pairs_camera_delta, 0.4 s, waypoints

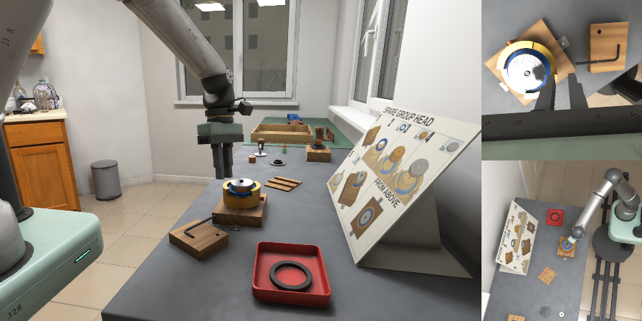R -40 31 635, 7 100 7, -65 9 -75, 18. Base. Camera 326, 0 -96 -28

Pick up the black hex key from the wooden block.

position x=-31 y=+18 z=-14 rotation rx=-15.1 ry=-44.9 rz=-2.0 | base forward=+0 left=+0 turn_left=+0.0
